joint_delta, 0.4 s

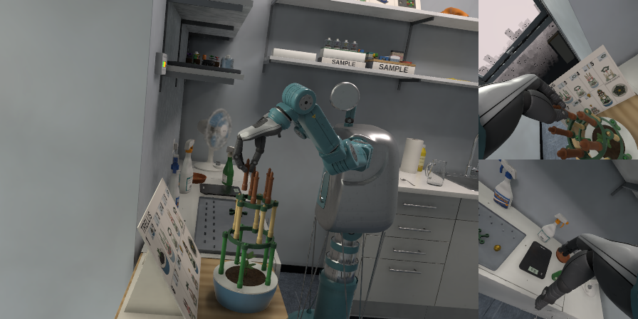R joints 86 66 -36 132 81 -107 55, 410 -290 347, 0 0 -100, 100 0 0, 96, tips 15 -12 123, 21 106 124, 4 106 125. L joints 100 70 -32 48 56 -95 -17, 457 694 381, 2 -2 -100, -95 -30 -1, 4, tips 15 -37 125, 21 -55 125, 4 -56 124. Torso joints 283. Base. Camera 420 1710 607, 6 -98 -20, -99 -8 12

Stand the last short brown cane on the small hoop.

L493502501505503505503496t499492498i500504499m500505498 B500500500
